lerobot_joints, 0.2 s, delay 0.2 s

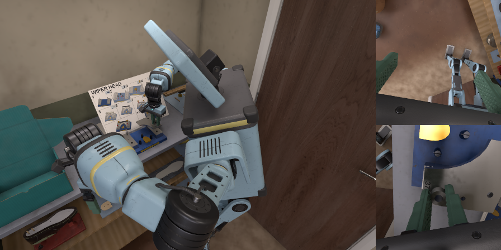R joints 110 62 -99 137 85 -85 12, 329 -245 975, 1 0 -100, 89 -45 1, 20. L joints -4 123 39 114 123 -88 41, 385 340 1185, 0 0 -100, 0 -100 0, 110. Torso joints 472. Base. Camera 133 712 1770, 1 -77 -64, -100 -4 3
{"right_j1.pos": 109.8, "right_j2.pos": 62.2, "right_j3.pos": -98.5, "right_j4.pos": 137.3, "right_j5.pos": 85.1, "right_j6.pos": -84.8, "right_j7.pos": 11.8, "right_grip.pos": 18, "left_j1.pos": -4.3, "left_j2.pos": 123.0, "left_j3.pos": 38.7, "left_j4.pos": 113.9, "left_j5.pos": 122.6, "left_j6.pos": -88.4, "left_j7.pos": 40.6, "left_grip.pos": 100, "t1.pos": 471.9, "forward.pos": 0.0, "left.pos": 0.0, "turn_left.pos": 0.0}

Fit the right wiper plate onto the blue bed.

{"right_j1.pos": 109.0, "right_j2.pos": 62.0, "right_j3.pos": -98.9, "right_j4.pos": 137.5, "right_j5.pos": 83.7, "right_j6.pos": -84.5, "right_j7.pos": 12.3, "right_grip.pos": 0, "left_j1.pos": -4.3, "left_j2.pos": 122.9, "left_j3.pos": 38.6, "left_j4.pos": 113.9, "left_j5.pos": 122.6, "left_j6.pos": -88.4, "left_j7.pos": 40.6, "left_grip.pos": 100, "t1.pos": 472.1, "forward.pos": -0.1, "left.pos": 0.1, "turn_left.pos": 0.0}
